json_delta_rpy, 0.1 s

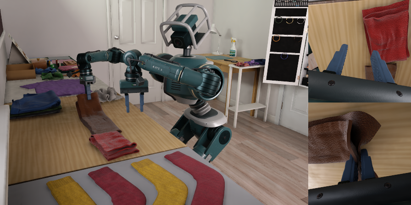R 534 -182 900, -1 16 -99, 4 -99 -16, 7. L 464 279 965, -2 2 -100, 94 -33 -2, 45. Base. Camera 904 1275 1337, -45 -84 -30, -88 47 1

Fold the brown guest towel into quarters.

{"right": {"position": {"x": 0.2, "y": 6.0, "z": 7.8}, "rotation": {"roll": -0.7, "pitch": -0.1, "yaw": 0.1}, "grip": 0.06}}
